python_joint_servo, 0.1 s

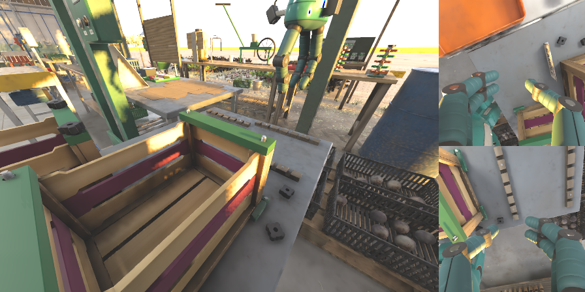R joints 73 116 -67 132 -76 75 -47, 290 -405 237, -3 -2 -100, -14 -99 2, 40, tips 0 -29 146, 12 28 146, -12 28 147. L joints 101 106 -87 138 -78 78 30, 299 328 252, 0 0 -100, 93 -36 0, 39, tips 0 29 145, 12 -27 146, -12 -28 147. Torso joints 471. Base. Head -46 34. Camera 170 -64 300, 57 -59 -56, -72 -70 0
right.servo_j([1.267, 2.020, -1.168, 2.307, -1.335, 1.315, -0.818])
right.gripper.move(0.040)
right.move_thumb(0.000, -0.029, 0.146)
right.move_index(0.012, 0.028, 0.146)
right.move_middle(-0.012, 0.028, 0.147)
left.servo_j([1.757, 1.853, -1.519, 2.414, -1.357, 1.369, 0.532])
left.gripper.move(0.039)
left.move_thumb(0.000, 0.029, 0.145)
left.move_index(0.012, -0.027, 0.146)
left.move_middle(-0.012, -0.028, 0.147)
torso.move(0.471)
base.move(0.000, 0.000, 0.000)
head.move(-0.801, 0.597)

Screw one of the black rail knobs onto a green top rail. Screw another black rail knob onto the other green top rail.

right.move_index(0.012, 0.028, 0.147)
right.move_middle(-0.012, 0.027, 0.147)
left.servo_j([1.758, 1.855, -1.518, 2.416, -1.358, 1.369, 0.534])
left.gripper.move(0.040)
left.move_index(0.012, -0.028, 0.146)
base.move(-0.008, -0.032, -0.070)
head.move(-0.799, 0.598)
